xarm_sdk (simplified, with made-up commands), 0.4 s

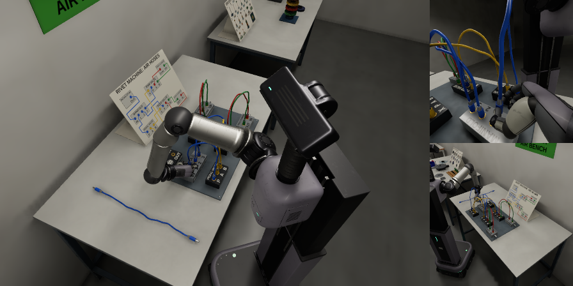R 264 -351 98, -42 -71 -56, -86 51 1, 2, tips 15 28 90, 15 49 92, 6 37 53, -8 36 47. Base. Camera 417 399 1118, -21 -62 -76, -96 28 4
arm.set_servo_cartesian([263.8, -350.6, 98.3, 179.4, -56.1, -119.9])
arm.set_gripper_position(25)
arm.move_thumb(14.7, 28.1, 90.5)
arm.move_index(15.5, 48.9, 92.2)
arm.move_middle(5.7, 37.2, 53.1)
arm.move_ring(-8.2, 36.1, 46.8)
base.move(0.0, 0.0, 0.0)

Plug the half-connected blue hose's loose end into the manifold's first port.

arm.set_servo_cartesian([250.8, -369.7, 75.5, 179.0, -47.3, -119.7])
arm.set_gripper_position(0)
arm.move_thumb(18.6, 53.1, 71.7)
arm.move_index(21.7, 24.6, 70.4)
arm.move_middle(5.7, 37.3, 53.1)
base.move(0.0, 0.2, 0.0)
